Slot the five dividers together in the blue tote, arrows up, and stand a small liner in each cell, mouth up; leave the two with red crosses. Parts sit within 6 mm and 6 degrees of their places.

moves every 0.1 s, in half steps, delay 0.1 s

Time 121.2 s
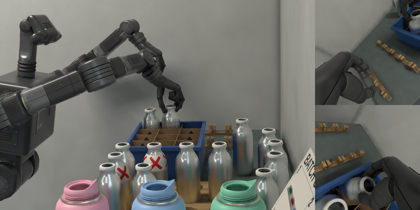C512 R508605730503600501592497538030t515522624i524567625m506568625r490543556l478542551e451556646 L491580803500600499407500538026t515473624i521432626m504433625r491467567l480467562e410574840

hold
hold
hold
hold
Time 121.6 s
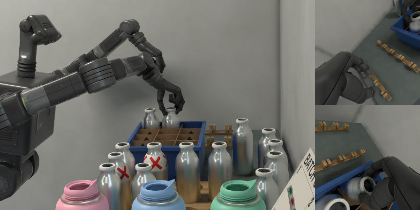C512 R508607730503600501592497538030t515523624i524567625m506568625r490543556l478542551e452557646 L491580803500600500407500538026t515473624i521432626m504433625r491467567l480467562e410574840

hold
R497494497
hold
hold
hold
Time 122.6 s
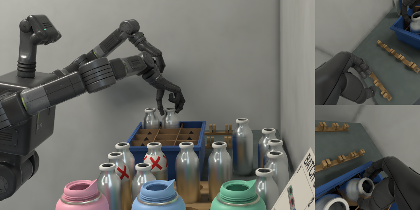C512 R508606730503600501592497538044t513512624i523571625m507570625r490543556l478542551e452556646 L491580803500600500407500538026t515473624i521432626m504433625r491467567l480467562e410574840

Rt500500501i499506501m498505501
Ri499506500m498505500
Rm498505500
Ri499504499m499505500
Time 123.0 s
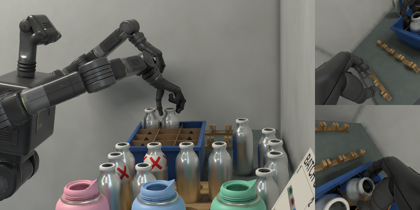C512 R508606730503600501592497538053t512509624i522578626m505576625r490543556l478542551e452557646 L491580803500600500407500538026t515473624i521432626m504433625r491467567l480467562e410574840

Ri500504500m500505500
Rm500505500
Ri500502500
R499492497t503498500i502503500m502504500r500498507l501498506
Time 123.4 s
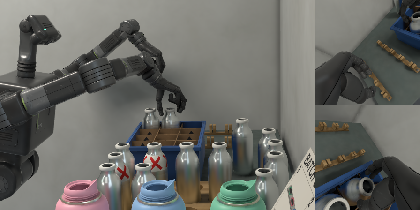C512 R508606730503600501592497538058t512509624i521583626m504582625r490543556l478542551e452557646 L491580803500600500407500538026t515473624i521432626m504433625r491467567l480467562e410574840

R499464497
R495436491t502498500i502502500r500498506
R487430466500502500500r500500502l500500502
R476444435500506500500r500500502l500500502
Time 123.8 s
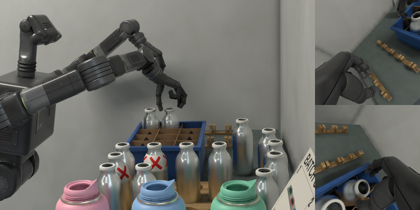C512 R508600729503600501592497538063t515508624i523586626m506586625r490541562l479539557e451554646 L491580803500600500407500538026t515473624i521432626m504433625r491467567l480467562e410574840

R470464410500508500500r500500502
R466480398500510500500r500500502
R467488396499510502500l500500501
R466490398499510502500r500499501e463488416
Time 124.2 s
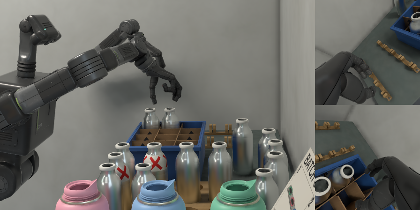C512 R503591712504600501594496533064t515507624i524586626m506586625r490541565l479539559e446549630 L491580803500600499407500538026t515473624i521432626m504433625r491467567l480467562e410574839

R465490397499510502500
R465492397499510502500
R465494397499510502500
R465496397499510502500
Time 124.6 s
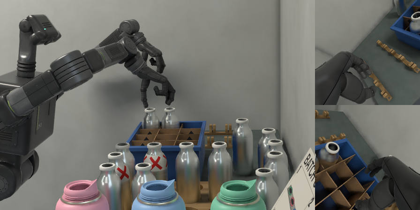C512 R496590690503600501596497526064t515507624i524586626m506586625r490540566l479539559e437548611 L491580803500600499407500538026t515473624i521432626m504433625r491467567l480467562e410574840

R465498395499510502500
R465502395499510502500
R466504398499510502500e434518432
R465506395499510502500
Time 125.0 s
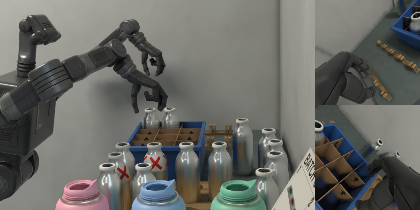C512 R489590671502600500598498520064t515507624i524586626m506586625r490540566l479539559e425552594 L491580803500600499407500538026t515473624i521432626m504433625r491467567l480467562e410574840

R466506398499510502500
R465508397499510502500
R465508397499510502500
R465508395499510502500e420536454
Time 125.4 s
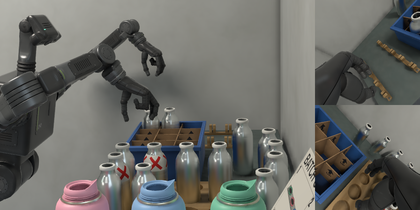C512 R481592647501600500599499511064t515507624i524586626m506586625r490540566l479539559e410558581 L491580803500600499407500538026t515473624i521432626m504433625r491467567l480467562e410575840

R465508395499510502500e421538461
R466508400500510500500e422538468
R470508410500510500500
R477506429499508502500
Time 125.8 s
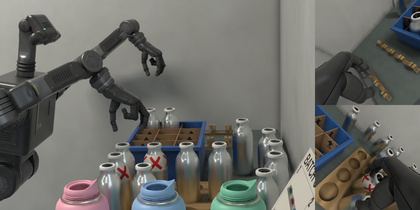C512 R474594625501600500600499504064t515507624i524586626m506586625r490540566l479539559e393566572 L491580803500600499407500538026t515473624i521432626m504433625r491467567l480467562e410574840

R487504459
hold
hold
R499498502
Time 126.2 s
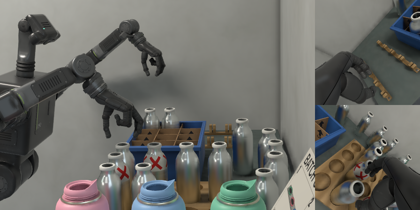C512 R471595615500600500600500501064t515507624i524586626m506586625r490540566l479539559e386570570 L491580803500600500407500538026t515473624i521432626m504433625r491467567l480467562e410574840

hold
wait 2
R500500500
hold
hold
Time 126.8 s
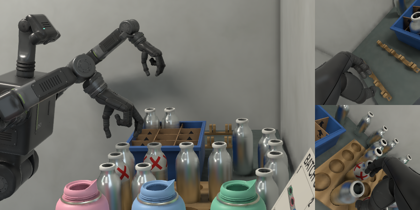C512 R471595615500600500600500501064t515507624i524586626m506586625r490540566l479539559e386570570 L491580803500600500407500538026t515473624i521432626m504433625r491467567l480467562e410574840

hold
R497520501t500505500i500496500m500495500
R499544502
R497554501t500505500i500496500m500495500
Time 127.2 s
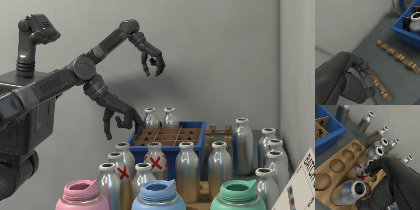C512 R472597615500600500600500501062t515508624i524585626m506585625r490540566l479539559e386571570 L491580803500600500407500538026t515473624i521432626m504433625r491467567l480467562e410574840

R498548499t500504500i500495500m500495500
R498528499t500504500i500495500m500495500
Rt500504500i500495500m500495500
Rt500504500i500495500m500495500
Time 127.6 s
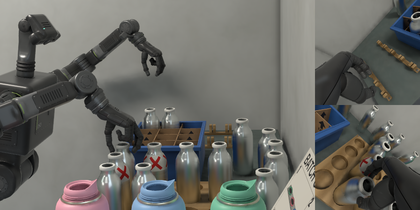C512 R471607616500600500600500500048t515515624i523578626m506578625r490540566l479539559e385574569 L491580803500600500407500538026t515473624i521432626m504433625r491467567l480467562e410574840

Rt500504500i500495500m500495500
Rt500504500i500494500m500495500
Rt500504500i500494500m500495500
Rt500504500i500494500m500495500
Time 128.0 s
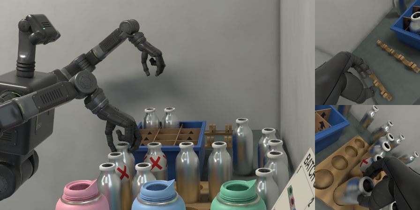C512 R471607616500600500600500501037t515519624i523572626m506572625r490540566l479539559e385574569 L491580803500600500407500538026t515473624i521432626m504433625r491467567l480467562e410574840

Rt500504500i500494500m500495500
Rt499500500i500494500m500495500
Rt500504499i500498499m500499499
Rt501510498i500497498m500497498r500501498l500500499
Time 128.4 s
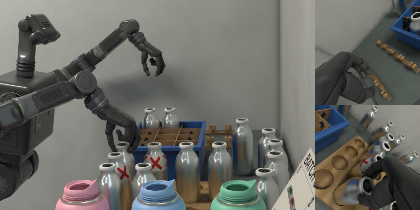C512 R471607616500600500600500501032t515519625i524566626m506567626r490540566l479539559e385574569 L491580803500600500407500538026t515473624i521432626m504433625r491467567l480467562e410574840

Rt502517497i499496498m500496498r500500497l501500497
R498494499i499494499m500494498
R498466499i499493499m500493498r500500497
R500434500t501513497i499491498m500492497r500500497l501500498
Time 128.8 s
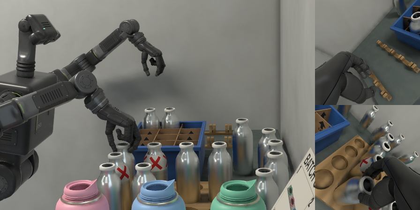C512 R471607616500600500600500501030t515523624i524568625m506568625r490540563l479539557e385574570 L491580803500600500407500538026t515473624i521432626m504433625r491467567l480467562e410574840

R500408500l500500498
R497394501r500500497l500500498e519458511
R497388501l500500498
R498386499
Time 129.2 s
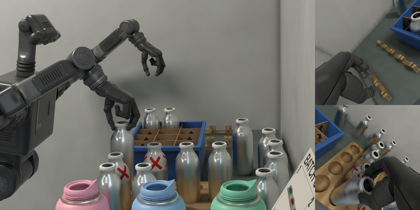C512 R472590616500600500600500501029t515523624i524567625m506567625r490540560l479539555e388568571 L491580803500600500407500538026t515473624i521432626m504433625r491467567l480467562e410574840

R498392499t501514497i499493498m500493498r500501498l500501498
R499392502
R500394515
R503404534i498493498r499501499l500501499e531438533
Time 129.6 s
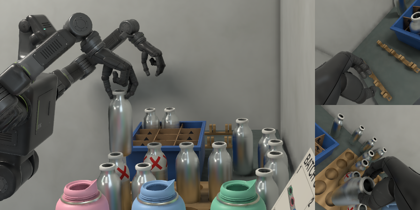C512 R472564616500600500600500501029t515523624i524567625m506567625r491541558l479540552e394559575 L491580803500600500407500538026t515473624i521432626m504433625r491467567l480467562e410574840

R509434565498498499500e534442537
R512466591498496499500e540452537
R515486605500496500500r500501499l500501499e546460540
R517494606501496498500e545464542
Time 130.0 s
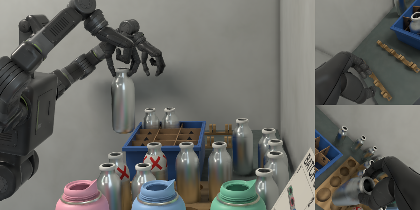C512 R474552631500600499600500503029t516523624i524567625m506567625r490542557l478541552e402547582 L491580803500600500407500538026t515473624i521432626m504433625r491467567l480467562e410574840

R518500604501496498500e545466546
R515500605502496501500e545464552
R513500604502496501500e545466557
R513502604500496500500e548470560
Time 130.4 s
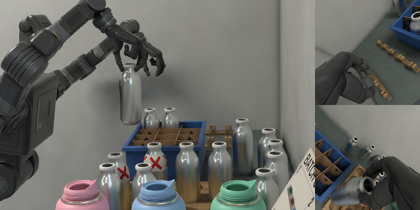C512 R478552654500600500600500505029t516523624i524567625m506567625r490542556l478542551e411539592 L491580803500600500407500538026t515473624i521432626m504433625r491467567l480467562e410574840

R514506602501496498500e544472563
R514510602501496498500e541474566
R515512600500496500500e542480569
R515514600502494501500e542482573
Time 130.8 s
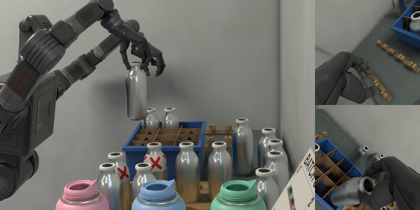C512 R482554677500600499600500508029t516523624i524567625m506567625r490542556l478542551e421533606 L491580803500600500407500538026t515473624i521432626m504433625r491467567l480467562e410575840

R514516602
R515516600501496498500
R514516602501496498500
R515520596501496498500
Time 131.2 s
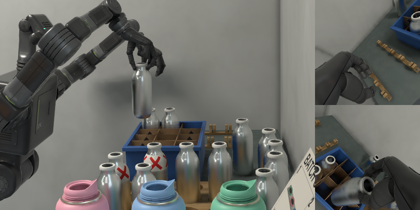C512 R485558696500600499599500511029t516523624i524567625m506567625r490542556l478542551e430529623 L491580803500600500407500538026t515473624i521432626m504433625r491467567l480467562e410574840

R510532572
R504540541
R500526515503498499500
hold
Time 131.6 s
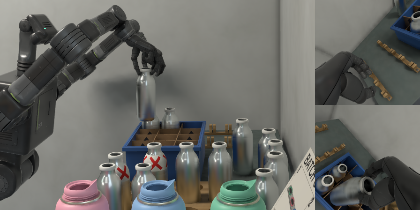C512 R488566713500600499599500513029t516523624i524567625m506567625r490542556l478542551e435530636 L491580803500600499407500538026t515473624i521432626m504433625r491467567l480467562e410574840

hold
R496496498500500500500
hold
hold
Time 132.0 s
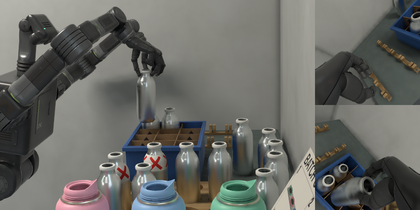C512 R488566713500600500599500514029t516523624i524567625m506567625r490542556l478542551e436531635 L491580803500600500408500538026t515473624i521432626m504433625r491467567l480467562e410574840

R495516496499500497500
R492536492498500495500e499502493
R494546493497500497500
R497546497
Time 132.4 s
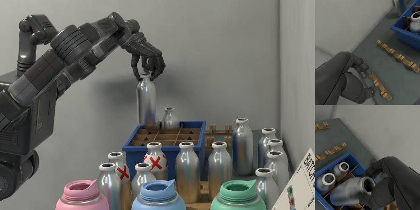C512 R487570713502600499599498514029t516523624i524567625m506567625r490542556l478542551e436532634 L491580803500600500407500538026t515473624i521432626m504433625r491467567l480467562e410574840

R496556498
R497568497
R497584497
R499590497
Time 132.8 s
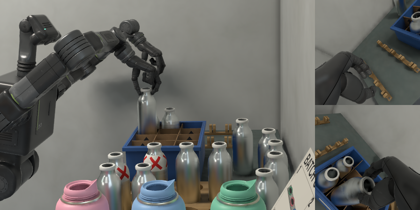C512 R487585712502600498599498514029t516523624i524567625m506567625r490542556l478542551e438535633 L491580803500600499407500538026t515473624i521432626m504433625r491467567l480467562e410574839

R498584499
R496568498
R496550498
R496532498e507508505
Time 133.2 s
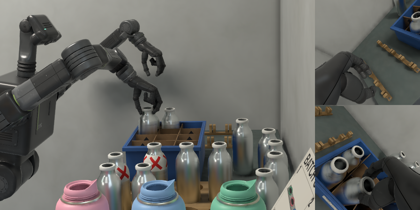C512 R487603712502600498599498514029t516523624i524567625m506567625r490542556l478542551e443542633 L491580803500600500407500538026t515473624i521432626m504433625r491467567l480467562e410574840

R496514498
hold
hold
hold
hold
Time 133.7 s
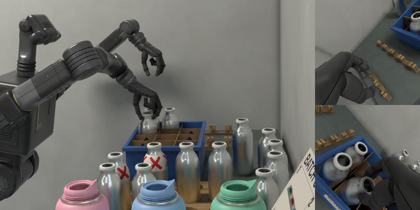C512 R487606712502600498599498514029t516523624i524567625m506567625r490542556l478542551e444543633 L491580803500600500407500538026t515473624i521432626m504433625r491467567l480467562e410574840

hold
R499494497
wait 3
Rt496488500i500504500m501503500r500501500
Rt497488500i499505500m501503499
